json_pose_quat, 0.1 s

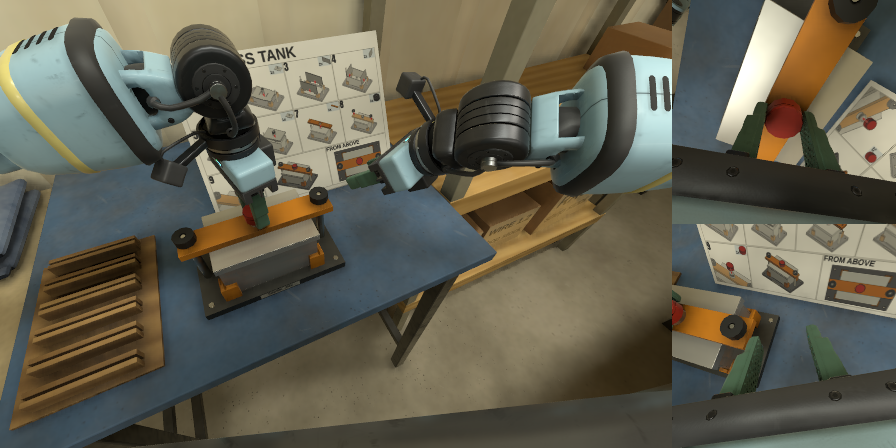R 548 -88 151, 52 52 -68, 71 -71 0, 47. L 498 92 130, 0 0 -100, 84 55 0, 36. Base. Head -5 50. Camera 180 -7 466, 64 -6 -77, -9 -100 0
{"right": {"position": [0.548, -0.088, 0.151], "rotation": [0.152, -0.848, -0.350, -0.367], "gripper": 0.047}, "left": {"position": [0.498, 0.092, 0.130], "rotation": [0.001, 0.477, 0.879, 0.001], "gripper": 0.036}, "base": [0.000, 0.000, 0.000], "head": [-0.089, 0.872]}

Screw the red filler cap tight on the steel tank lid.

{"right": {"position": [0.548, -0.088, 0.152]}, "left": {"gripper": 0.050}}
